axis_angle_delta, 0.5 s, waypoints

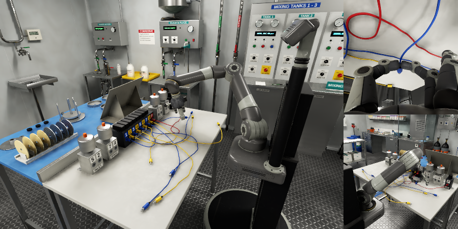R 546 -102 55, -19 -19 -96, 55 -83 5, 0, tips 0 -14 158, 30 110 169, 0 9 160, -30 99 174. Base. Camera 48 1048 668, 41 -81 -42, -90 -45 -2

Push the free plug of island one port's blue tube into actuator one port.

position: 0.5 0.6 0.9; rotation: 0.04 -0.19 0.98 18.3; thumb: 0.0 0.5 -0.3; index: 0.0 -1.1 0.6; middle: 0.0 -0.8 -0.5; ring: 0.0 -0.4 0.2
base: 0.0 0.0 0.0
